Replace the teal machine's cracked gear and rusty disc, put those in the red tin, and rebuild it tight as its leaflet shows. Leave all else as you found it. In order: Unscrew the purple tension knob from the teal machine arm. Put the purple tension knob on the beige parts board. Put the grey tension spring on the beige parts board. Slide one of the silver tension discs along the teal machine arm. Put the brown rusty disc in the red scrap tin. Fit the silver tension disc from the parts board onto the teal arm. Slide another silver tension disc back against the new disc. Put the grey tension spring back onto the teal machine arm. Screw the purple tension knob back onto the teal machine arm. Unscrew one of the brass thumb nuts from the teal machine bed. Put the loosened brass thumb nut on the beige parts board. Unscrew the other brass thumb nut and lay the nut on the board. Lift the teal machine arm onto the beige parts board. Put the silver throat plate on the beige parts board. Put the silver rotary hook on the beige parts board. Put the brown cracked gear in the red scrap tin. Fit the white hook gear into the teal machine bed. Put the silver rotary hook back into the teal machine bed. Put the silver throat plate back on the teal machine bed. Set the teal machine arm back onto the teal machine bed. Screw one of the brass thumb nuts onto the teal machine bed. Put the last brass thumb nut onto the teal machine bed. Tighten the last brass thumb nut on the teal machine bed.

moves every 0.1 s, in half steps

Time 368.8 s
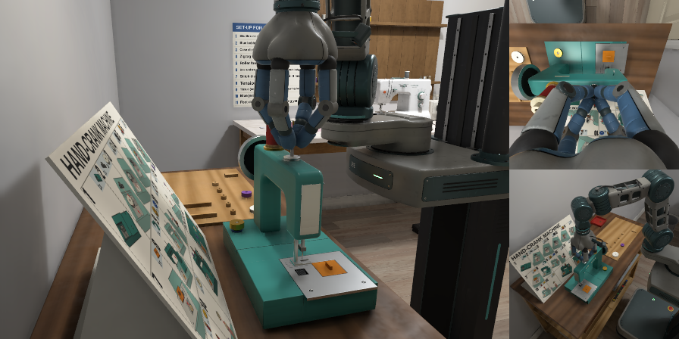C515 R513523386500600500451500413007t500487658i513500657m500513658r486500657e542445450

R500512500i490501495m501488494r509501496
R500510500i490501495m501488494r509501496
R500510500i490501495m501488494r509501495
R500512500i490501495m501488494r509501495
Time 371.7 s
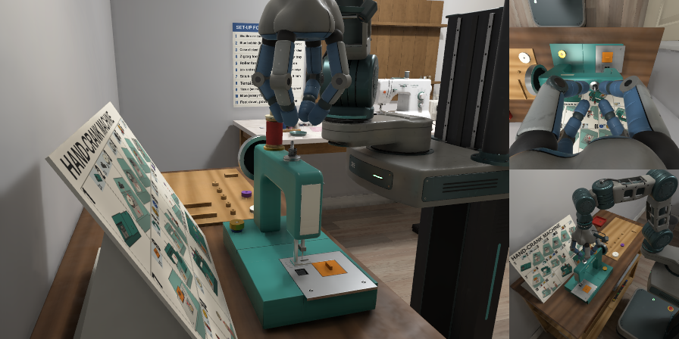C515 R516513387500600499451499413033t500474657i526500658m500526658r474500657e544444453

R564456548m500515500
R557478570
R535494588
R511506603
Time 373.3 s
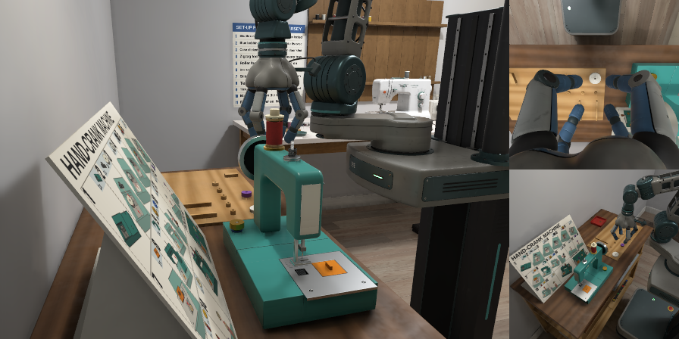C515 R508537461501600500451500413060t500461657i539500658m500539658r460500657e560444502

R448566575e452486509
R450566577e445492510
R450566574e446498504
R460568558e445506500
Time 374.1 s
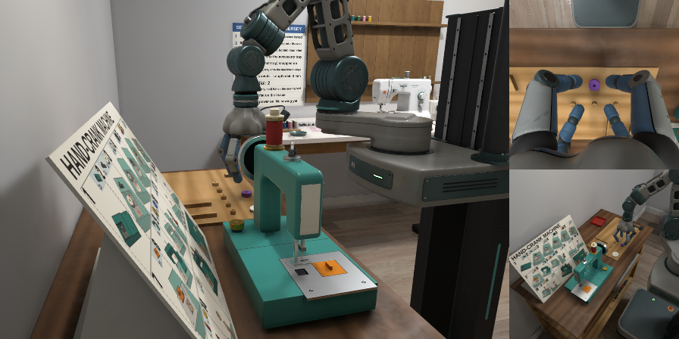C515 R495564481501600500451500413060t500461657i539500658m500539658r460500657e538444502

hold
hold
hold
R499514498t500504500i495500500m500495500r504500500
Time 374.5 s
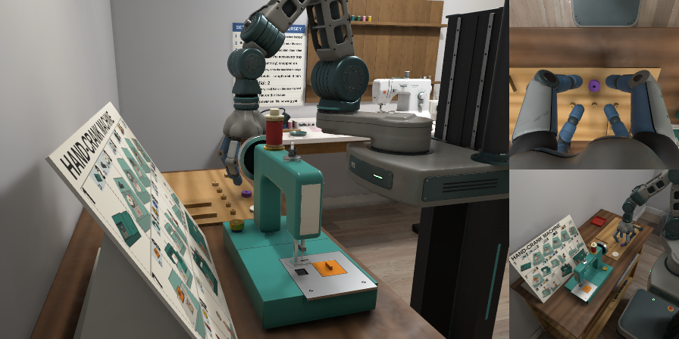C515 R495564481500600500451500413060t500461657i539500658m500539658r460500657e538445501

R499528498
R499536498t500504500i495500500m500495500r504500500
R500534500t500504500i495500500m500495500r504500500e475514492
R500528500t500504500i496500500m500495500r504500500e481514496
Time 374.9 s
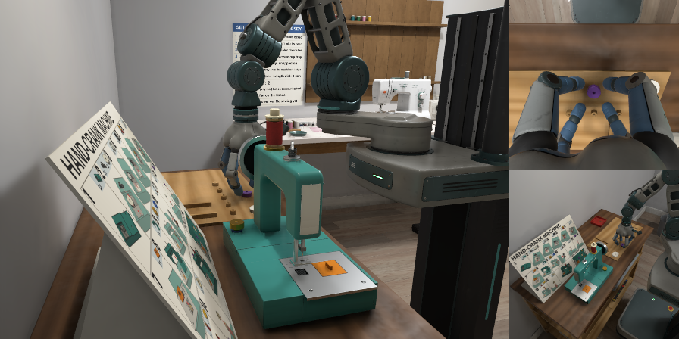C515 R495572481500600500451500413048t500466657i533500657m500533658r465500657e532447499

R501522502t500504500r504500500
R500512500t500501500i497500499m500497499r502500500
R500504500t500505499i491500497m500491497r508500498
Rt500501500i497500499m500497499r502500500
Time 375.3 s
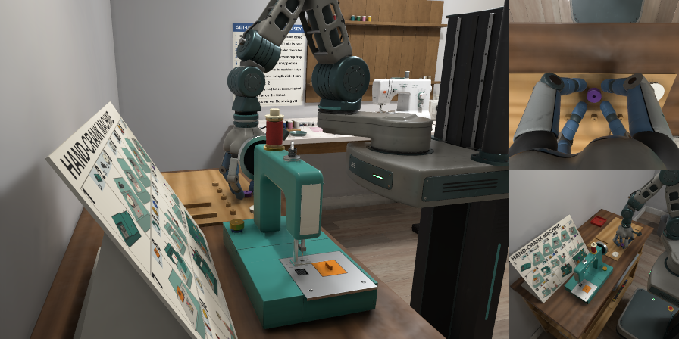C515 R495574481500600500451500413041t500469657i529500657m500529657r469500657e530448498

R500500500t500505499i493500498m500493498r507500498
Rt500508501i494500502m500494502r507500502
Rt500510501i492500502m500492502r509500501
Rt500510501i492500502m500492502r509500502
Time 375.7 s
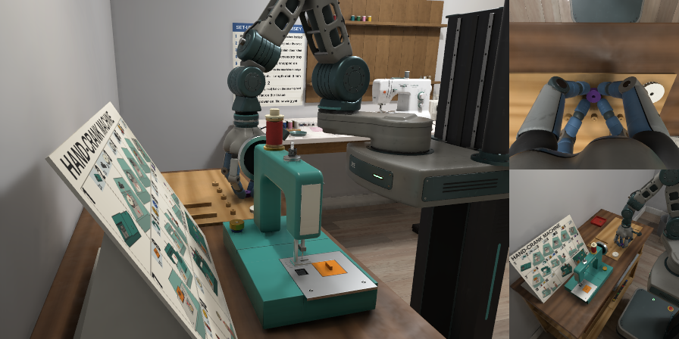C515 R495574481500600500451500413023t500478658i521500658m500521658r478500658e530448498

Rt500501499i499500499m500498499r502500499
Rt500505496i493500495m500492495r508500495
Rt500509494i486500491m500485491r515500491
Rt500511494i484500491m500483490r516500491
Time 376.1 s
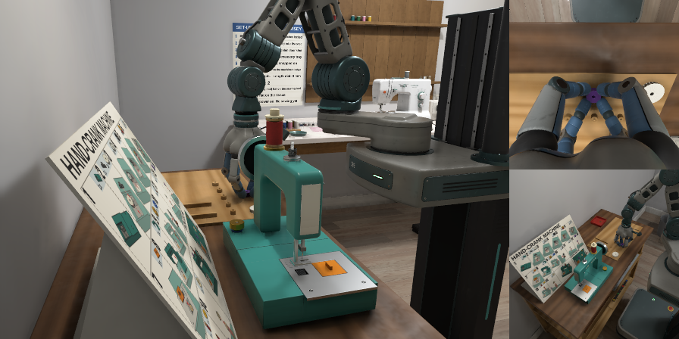C515 R495574481500600500451500413021t500479656i519500656m500519657r479500657e530448498

Rt500506497i491500495m500490494r510500495
Ri491500496m500490495
hold
hold
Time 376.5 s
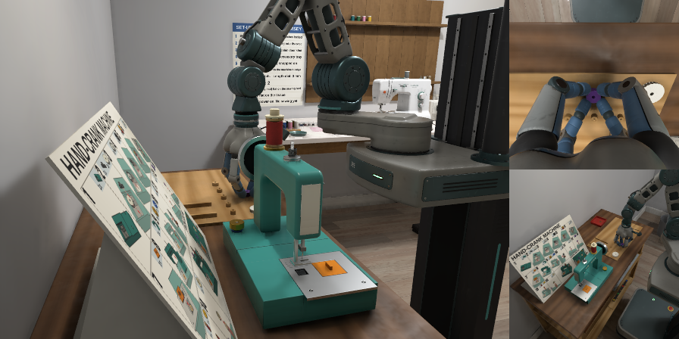C515 R495574481500600500451500413021t500479656i520500656m500519656r479500656e530448498

hold
hold
R500478500
R500454500
R502424499
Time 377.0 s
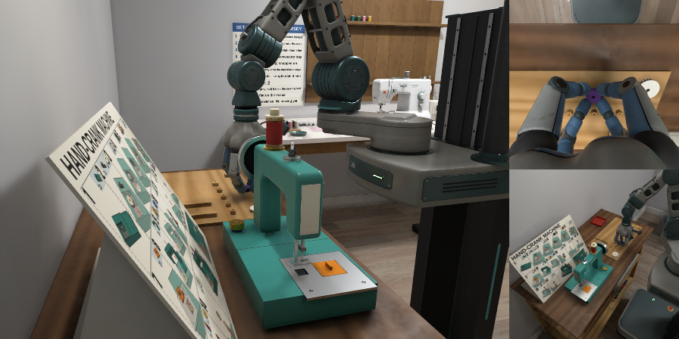C515 R495569481500600500451500413021t500479656i520500656m500519656r479500656e534446500

R505406493t500507497i489500495m500488495r511500495
R516406473t500508496i487500493m500487493r513500493
R532416452t500509495i485500492m500485492r515500492
R544426434t500509496i486500493
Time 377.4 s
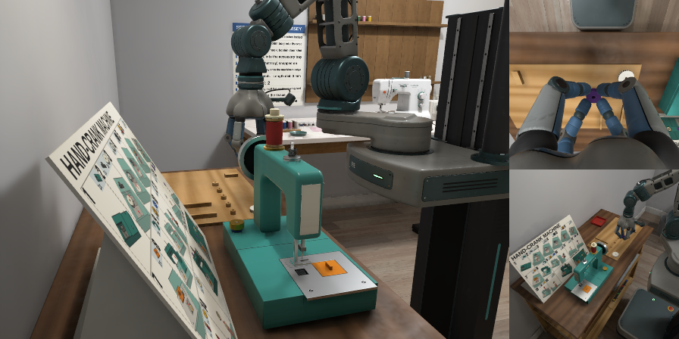C515 R498550476499600500451499413021t500479656i519500656m500519656r480500656e548442506

R550432426
R550434423
R551432421
R552432419
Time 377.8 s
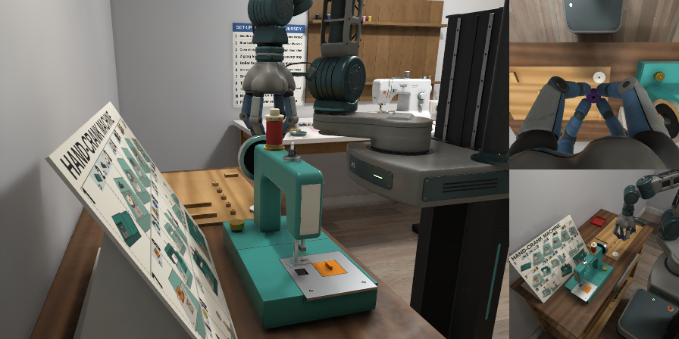C515 R507538462499600500451500413021t500479656i519500656m500519656r480500656e555442508

R553432421
R552434422
R552434422
R548440417
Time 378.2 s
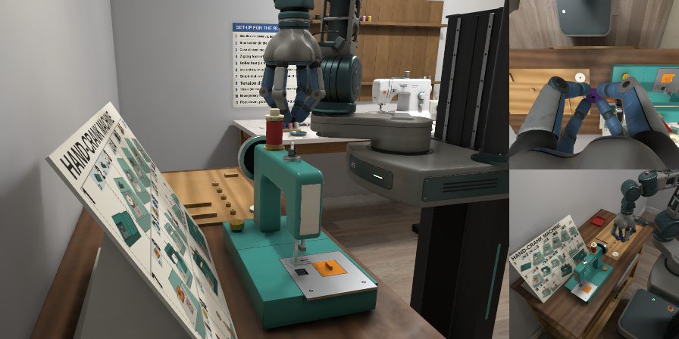C515 R519521444499600500451500413021t500479656i519500656m500519656r480500656e554443506

R540446411
R530460402
R519472395
R511482389
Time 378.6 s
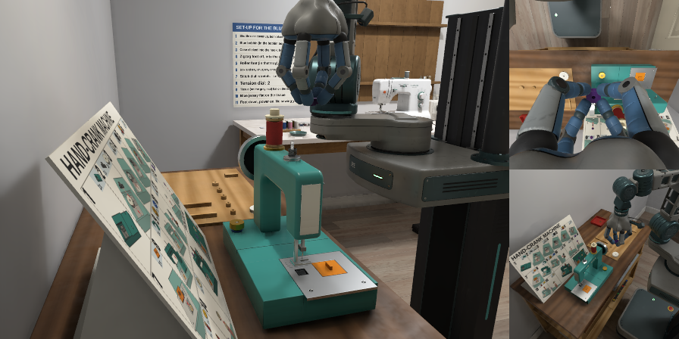C515 R525513426500600500451500413021t500479656i519500656m500519656r480500656e549442492

R507486387
R503488385
R498490389
R477498402
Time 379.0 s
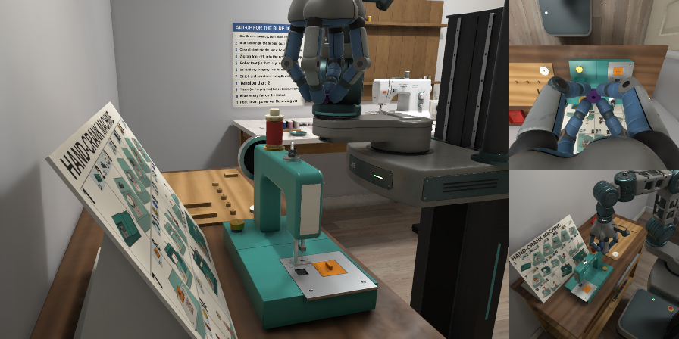C515 R526510403500600501451501413021t500480656i519500656m500519656r480500656e545443469

R454508418e474522417
R442522441
R442534463
R463542478
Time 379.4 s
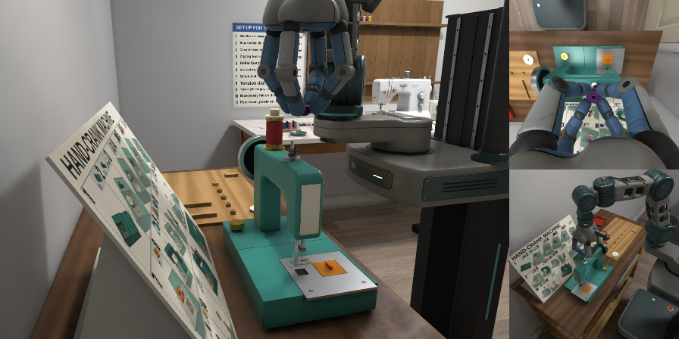C515 R515513386501600501451501413021t500480656i519500656m500519656r480500656e539448454

R485544492
R498530501
R500510503
Rt500507497i489500494m500487493r512500494
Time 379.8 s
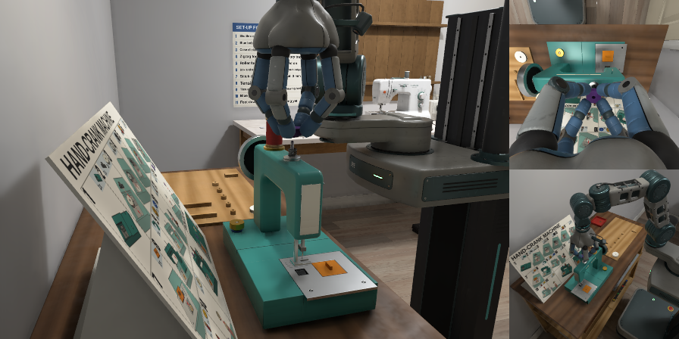C515 R513520385500600500451500413021t500480656i519500656m500519656r480500656e538448453

Rt500505498i491499496m501490495r509499496
R500500500
R500504500
R500508500
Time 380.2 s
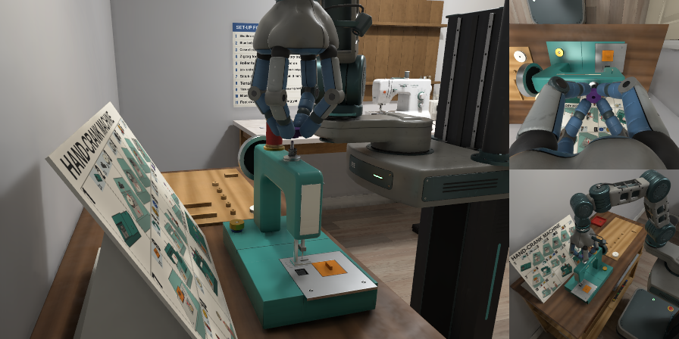C515 R513520385500600500451500413021t500479656i519500656m500519656r479500656e538448453

R500512500
R500512500
R500512500
R500498500
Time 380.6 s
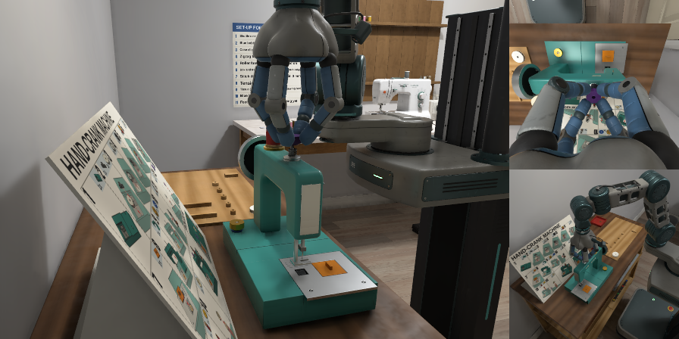C515 R513523385500600500451500413021t500479656i519500656m500519656r479500656e538449452

hold
hold
hold
hold
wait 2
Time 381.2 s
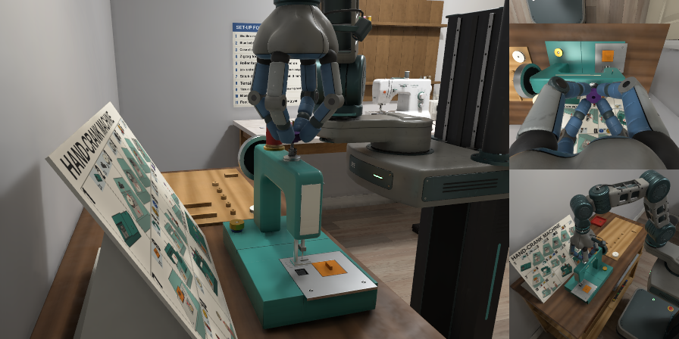C515 R513521385500600500451500413021t500479656i519500656m500519656r479500656e538449453

R500504500
R500510500
R500512500
hold
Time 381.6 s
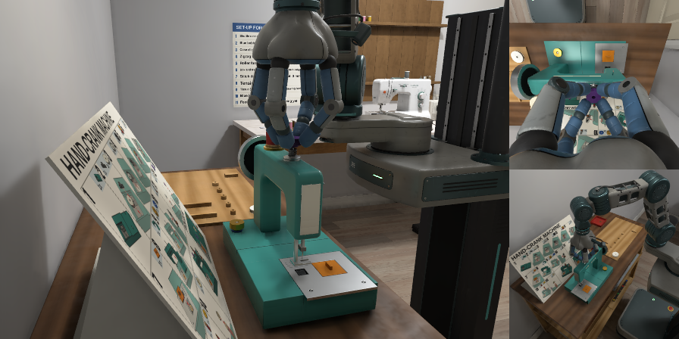C515 R513523385500600500451500413021t500479656i519500656m500519656r479500656e538449452

hold
Ri492499496m501490495
Rt500502499i496500498m500495498r505500498
Rt500499500i501500500m500501500r499500500
R501502502t500497500i502500500m500502500r497500500
R500504506t500496500i504500500m500504500r496500500
R492504525t500491500i510500500m500510500r491500500
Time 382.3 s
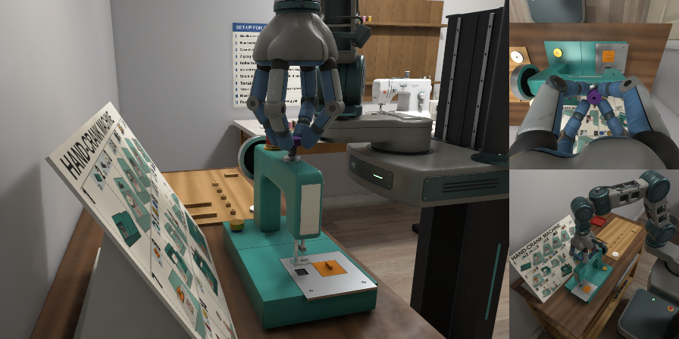C515 R513524386500600500451500413029t500476656i523500656m500523657r476500657e538449453

R484502537t500492501i510500501m500512501
R473500505t500494501i508500501m500511500r493500501
R472500458i504500501m500506500
R504502436m500501500
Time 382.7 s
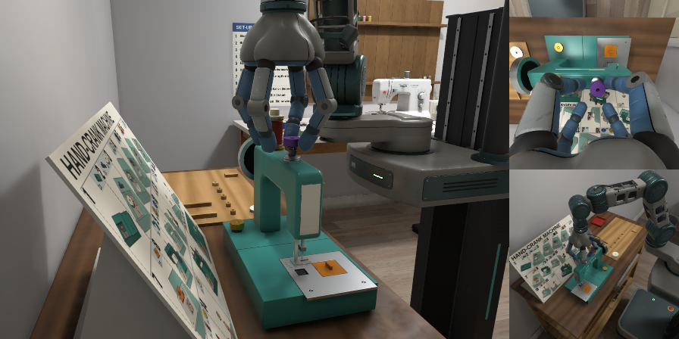C515 R509524384500600500451500413048t500468657i535500658m500535657r468500657e536449452

R545502457t500499500i498500499m500498500
R561498504i498500499
R545502541t500504499
R495502559t500501500i499500500
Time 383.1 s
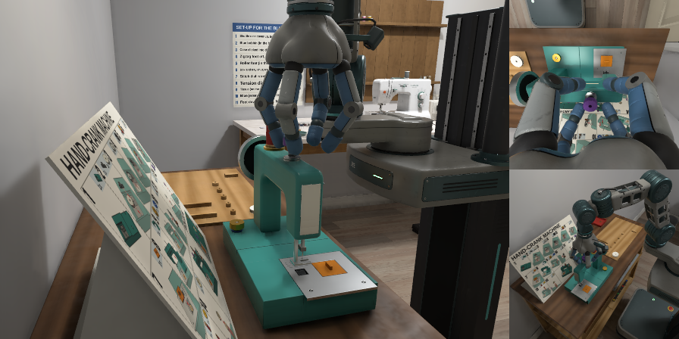C515 R517524387500600500451500413046t500468657i533500657m500533657r465500658e540448453

R455498543r505500498
R442500497m500498500r502500499
R457500455m500495499r501500500
R505500441m500498500
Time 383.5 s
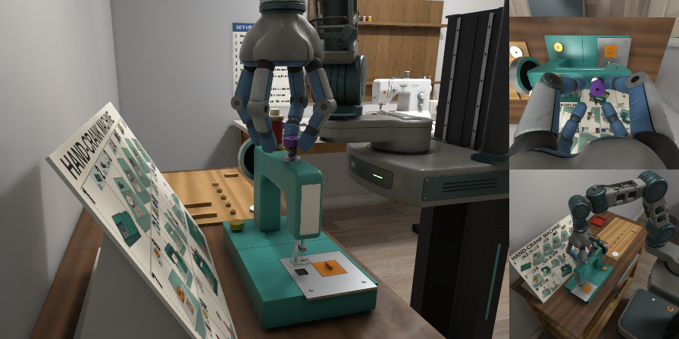C515 R509524386500600500451500413046t500468657i536500658m500533657r468500657e536449452

R545502457i496500499
R559498502
R545500543i499500500
R498500562
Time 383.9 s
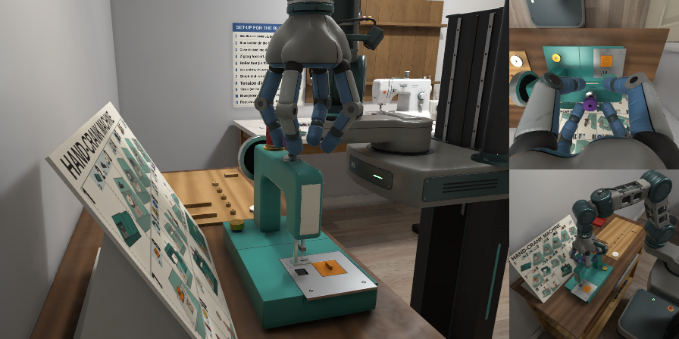C515 R518524387500600500451500413046t500467658i533500657m500532658r465500658e540448453

R457498545r505500498
R439502496r502500499
R455502457
R505500441
